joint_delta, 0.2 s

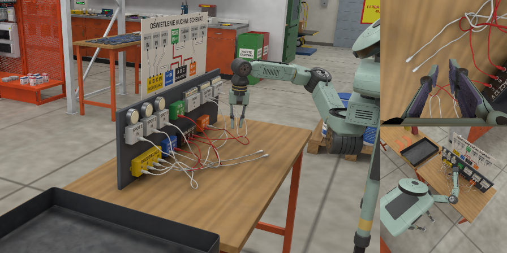R joints 66 113 -74 106 114 -99 113, 670 -71 162, 2 -4 -100, 93 35 1, 22. Torso joints 576. Base. Camera 130 1572 729, 40 -86 -32, -90 -43 3

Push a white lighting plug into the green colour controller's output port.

R591492487594506539695500
